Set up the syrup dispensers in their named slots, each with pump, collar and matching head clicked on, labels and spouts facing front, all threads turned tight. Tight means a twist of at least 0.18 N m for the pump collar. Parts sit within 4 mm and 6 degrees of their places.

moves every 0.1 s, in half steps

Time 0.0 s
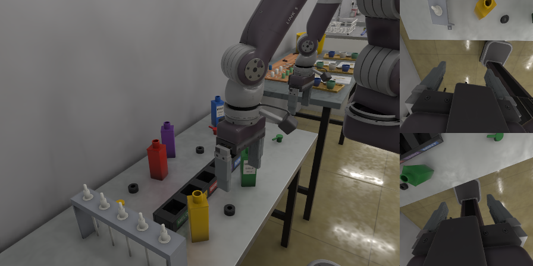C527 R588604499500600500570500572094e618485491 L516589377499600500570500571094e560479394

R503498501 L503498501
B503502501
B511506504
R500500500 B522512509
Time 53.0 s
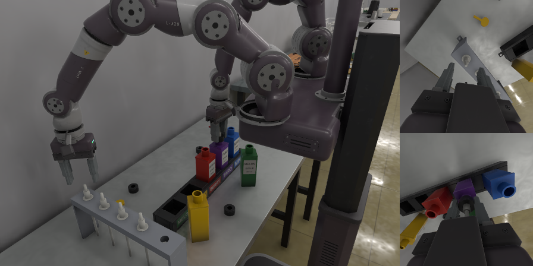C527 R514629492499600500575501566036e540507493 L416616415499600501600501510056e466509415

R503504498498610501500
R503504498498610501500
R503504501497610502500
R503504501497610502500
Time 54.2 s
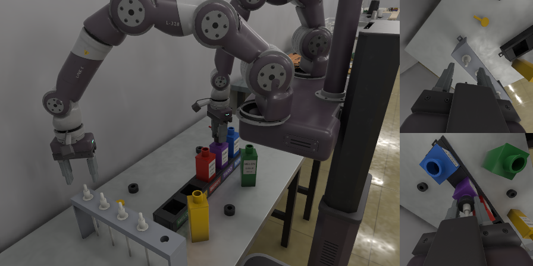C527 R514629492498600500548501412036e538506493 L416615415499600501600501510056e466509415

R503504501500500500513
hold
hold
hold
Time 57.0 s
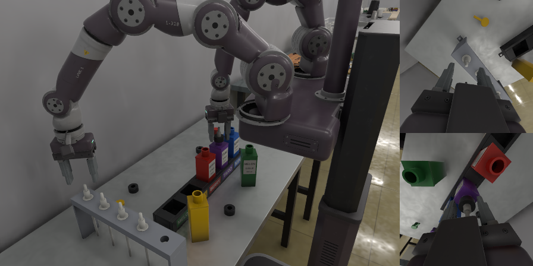C527 R514629492499600500403499475049e538506493 L415616415499600501600501510056e466509415

R503498501500476500500
hold
R503498501501500502460
R503498501500500500460
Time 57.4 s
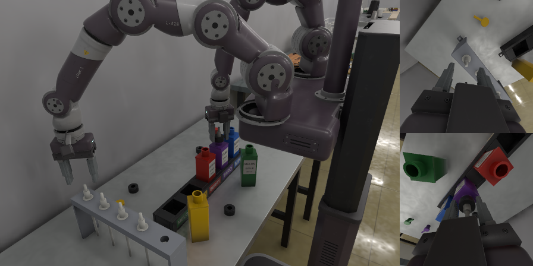C527 R514629492498600500404499471037e538506493 L415616415499600501600501510056e466509415

R503500501500500500460
R503498501500500500490
R503498501498508501490
R503500501498546501490
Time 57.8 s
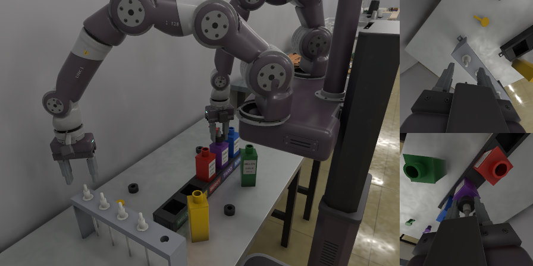C527 R514629492499600499403498477037e538506493 L415616415499600501600501510056e466509415

R503500501500586500500
R503500501500606500500
R503500501498612501500
R503500501498612501500
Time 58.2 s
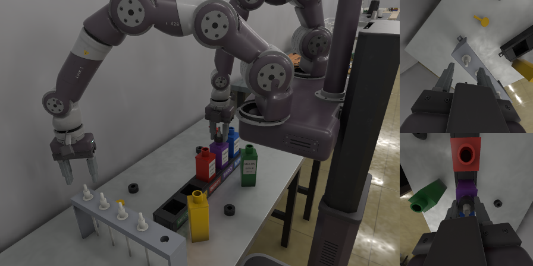C527 R514629492498600500414499551037e537506493 L415616415499600501600501510056e466509415

R503500501497612499500
R503500501497612499500
R502500499498612501500
R502500499498612501500
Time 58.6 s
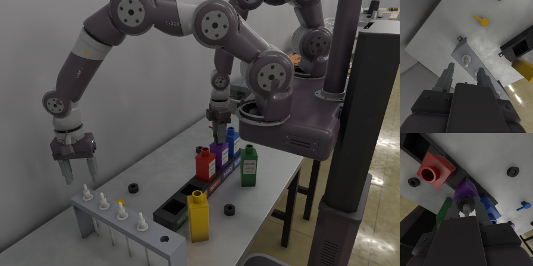C527 R514629492499600500479500598037e537506493 L415616415499600501600501510056e466509415

R502500499498612501500
R503500501498612501500
R503500501498610501500
R503500501498612501500
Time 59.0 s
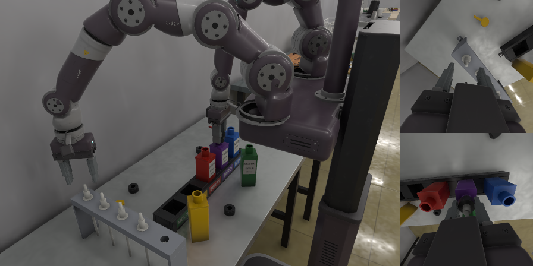C527 R514629492499600500557501582037e536506493 L415616415499600501600501510056e466509415

R501500502498612501500
R501500502498612501500
R502500499498612501500
R502500499498612501500
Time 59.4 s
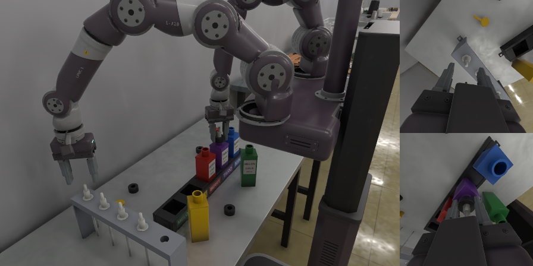C527 R514629492499600500599501515037e535506493 L415616415499600501600501510056e466509415

R503500501498610501500
R501500502498612501500
R501500502498612501500
R503500501499612503500
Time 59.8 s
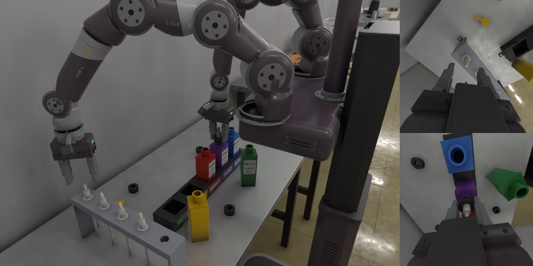C527 R514629492499600499578500438037e534506493 L415616415499600501600501510056e466509415

R503500501501604502500
R501500502501564502500
R501500502501524502500
hold
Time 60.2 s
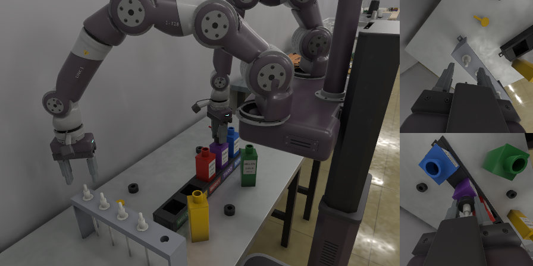C527 R514629492499600500548500412037e534505493 L415616415499600501600501510056e466509415

hold
R501498502499500503513
hold
hold
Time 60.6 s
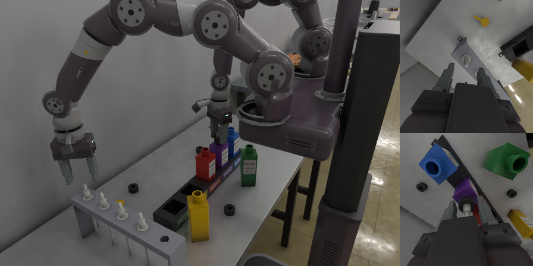C527 R514629492498600499548500412050e534505493 L415616415499600501600501510056e466509415

hold
R503500501500492500500
R503500501502454499500
R503498501503414501500
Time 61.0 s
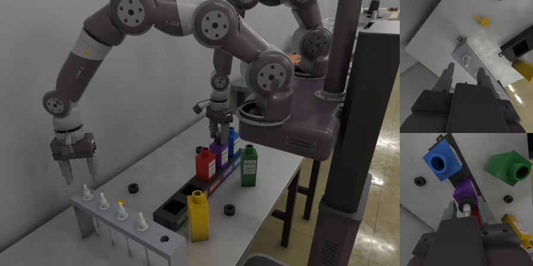C527 R514630492499600500566501425050e534505493 L415616415499600501600501510056e466509415

R503498501501392502500
R503498501500388500500
R503500501500388500500
R503500501501390502500
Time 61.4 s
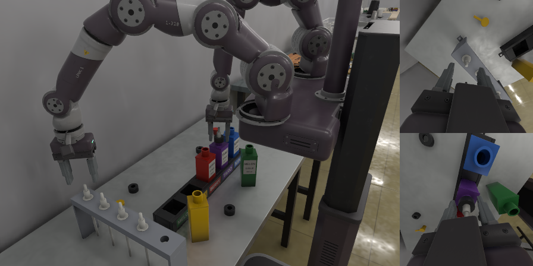C527 R514630492499600499600501497050e534505493 L415616415499600501600501510056e466509415

R503498501501388502500
R502498499503388501500
R503498501502388499500
R503498501500388500500
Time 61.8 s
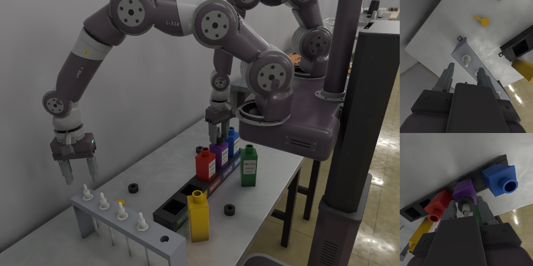C527 R514629492499600500570501571050e534506493 L415616415499600501600501510056e466509415

R503498501500388500500
R503498501501390502500 L503500501
R504500499503388501500 L501516502
R504500499503388501500 L501534502
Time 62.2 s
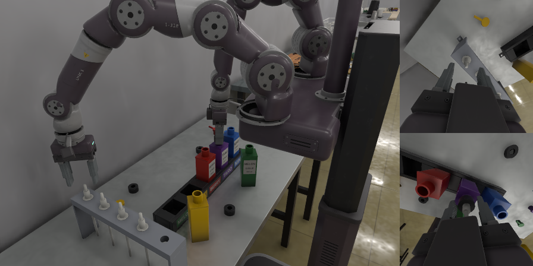C527 R514630492498600500496500600050e535506493 L415618415499600501600500510056e466510415

R503500501500388500500e506504501 L501546502e491522501
R501498502500390500500e505504504 L501548502e487536502
R501498502501390502500 L504540502
R504498502503388501500 L504528502
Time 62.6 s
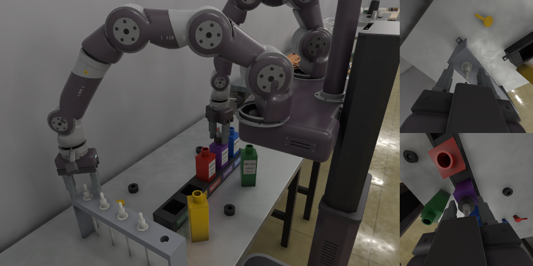C527 R514630492498600499424499565050e535506493 L415628415500600501600500510056e463518415

R503498501503388501500 L503512501
R504500499501396502500
R503498501500434500500 L503500501
R503498501500474500500
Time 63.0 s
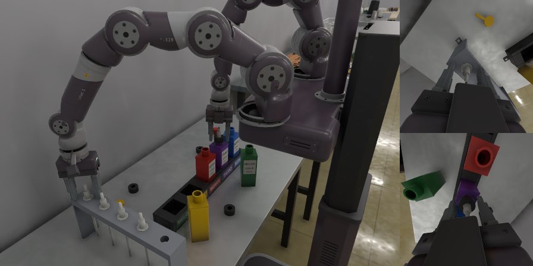C527 R514629492499600500401499511050e535506493 L415629415499600501600501510056e462519415

hold
R503498501500500500460 L503496501501500502460
R503498501500502500460 L502496499501500502460
R503498501500502500460 L502498499500500500460
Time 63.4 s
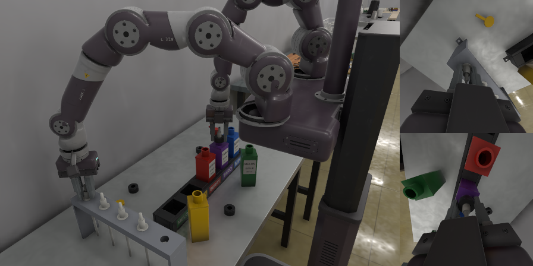C527 R514629492499600500401499511037e535506493 L415629415499600501600501510015e462519415

R503500501500500500490 L503498501498500501480
R503500501500500500490
R503500501500500500490 L503498501500500500500
R503500501500508500500
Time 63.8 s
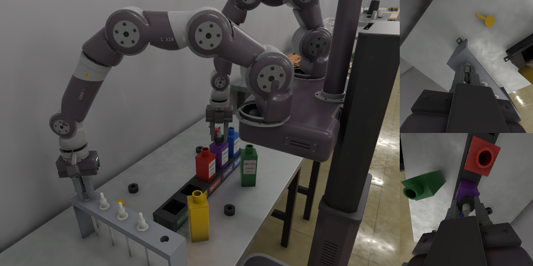C527 R514629492499600500401499511037e535506493 L415629415499600501600501510014e462519415

R503500501498546501500
R503500501498586501500
R503500501498608501500
R503500501500614500500
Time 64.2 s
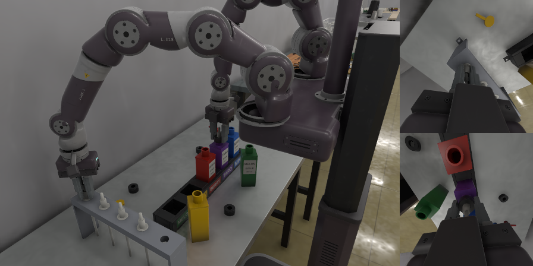C527 R514629492499600500426499567037e535506493 L415629415499600501600501510014e462519415

R503500501500614500500
R503500501498612501500
R503500501498612501500
R501500502497612499500
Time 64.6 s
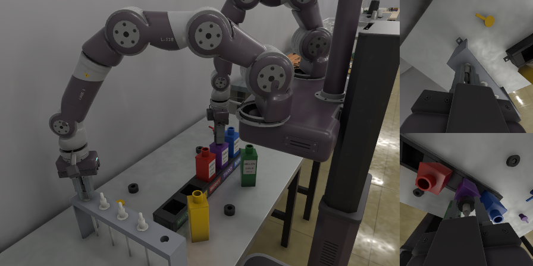C527 R514630492499600500499500600037e534505493 L415629415499600501600501510014e462519415

R501500502497612499500
R502500499498614501500
R502500499500612500500
R502500499498612501500
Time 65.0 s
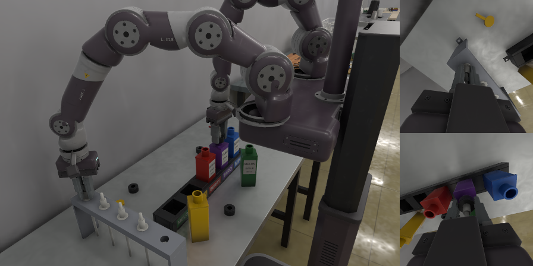C527 R514630492499600500572501569037e532505493 L415629415499600501600501510014e462519415

R503500501498612501500
R501500502498612501500
R501500502498612501500
R503500501498614501500
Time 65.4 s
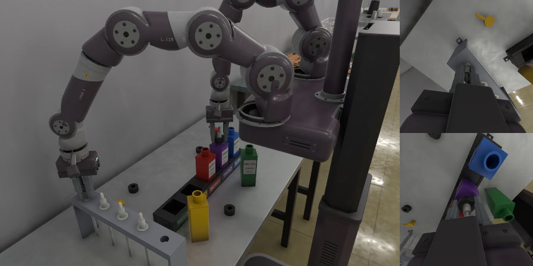C527 R514630492499600500600501505037e531505493 L415629415499600501600501510014e462519415

R503500501498614501500
R503500501498616501490
R503500501500616500490
R503500501500610500490
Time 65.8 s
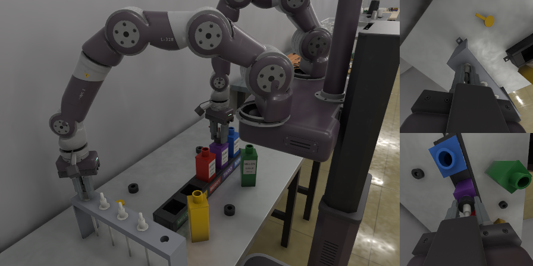C527 R514630492499600499565500424037e528505493 L415629415499600501600501510014e462519415

R503500501500576500500
R503500501500540500500
hold
hold
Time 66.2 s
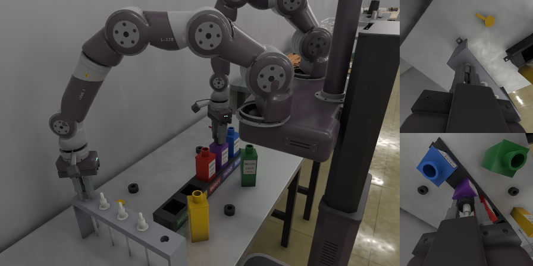C527 R514630492499600500543500409036e526504493 L415629415499600501600501510014e462519415

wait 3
L504498502
hold
L504498502
hold
hold
R503500501500502500513
hold
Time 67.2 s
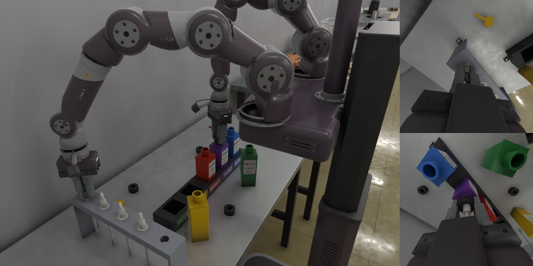C527 R514630492499600500542500409036e526504493 L415629415499600501600501510014e462519415

hold
hold
hold
hold
hold
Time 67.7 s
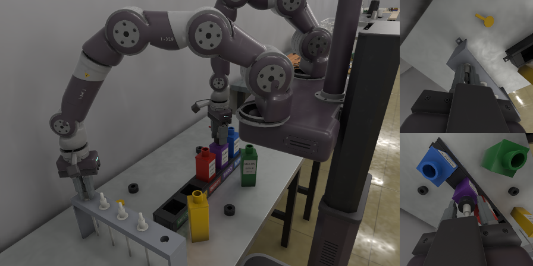C527 R514630492499600500542500409049e526504493 L415629415499600501600501510014e462519415

hold
R503498501501476502500
R503498501501432502500
R503498501501402502500
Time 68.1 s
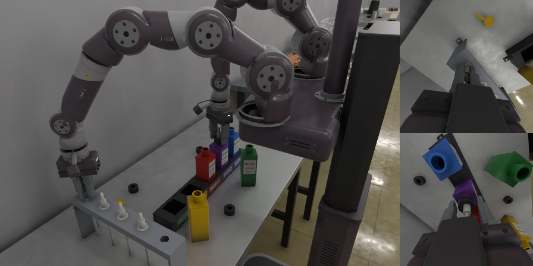C527 R514630492498600500561501421049e526504493 L415629415499600501600501510014e462519415

R503498501500392500500
R503498501500416500500
R503500501500458500500
Re533508502
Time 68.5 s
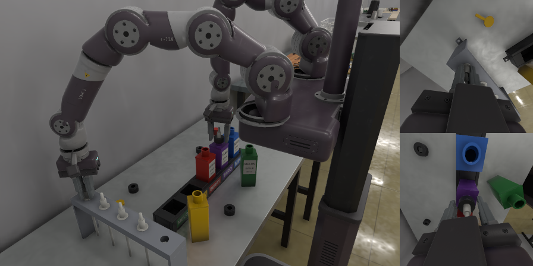C527 R514630492498600500595501468049e525504493 L415629415499600501600501510014e462519415

Re536508502
R504498502500502500460e536506502
R503498501500502500460
R504498499498500501463
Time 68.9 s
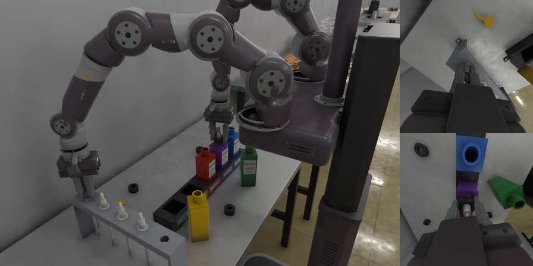C527 R514630492498600500594502467037e529505493 L416629415499600501600501510014e463519415

hold
R503500501499516498500
R502498499499544498500
R502498499498554501500
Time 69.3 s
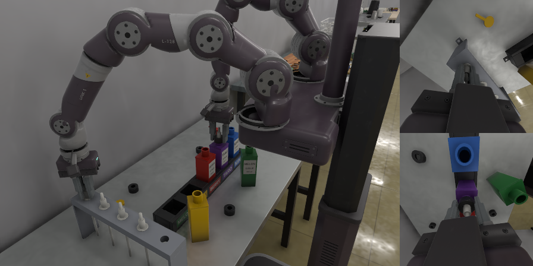C527 R514630492499600500587501452038e528505493 L415629415499600501600501510014e463519415

R502498499499542503500
R503498501500522500500
hold
R503498501500504500500
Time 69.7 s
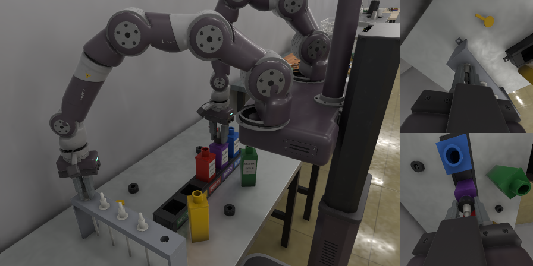C527 R514630492499600500580501440037e528504493 L415629415499600501600501510014e463519415

hold
hold
R503498501500502500519
hold
hold
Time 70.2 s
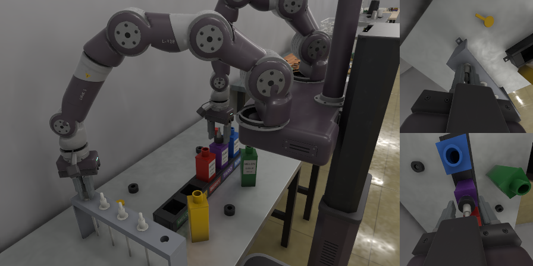C527 R514630492499600500580501440056e528504493 L415629415499600501600501510014e463519415

hold
R503488501 L503486501
R503470501 L503464501
R506454505500498500500 L503434501
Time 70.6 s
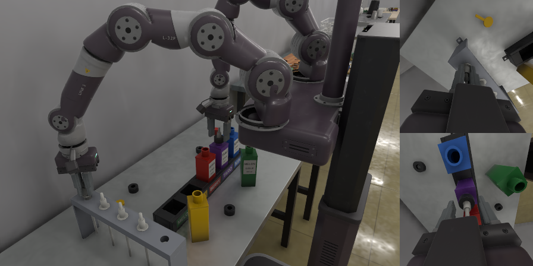C527 R514627492499600500580501440056e529502493 L415626415499600501600501510014e464517415

R510450515500494500500 L506408501
R517460535500486500500 L506392501
R527478561500476500500 L506386501
R537494586500466500500 L504384502
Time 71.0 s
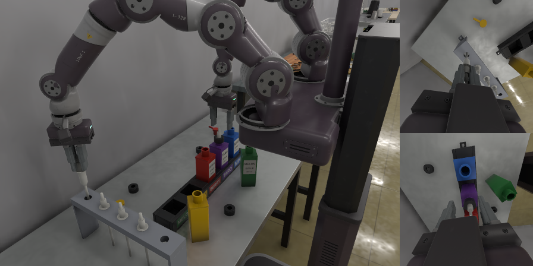C527 R517619499499600499585501448056e535495498 L416606415498600501600502510014e471503416

R546506602502456499500 L504384502
R549512610503448501500 L509394506
R553518612503444501500e527516588 L516408516e517474503
R553520612500440500500e537522589 L531432535e530454516
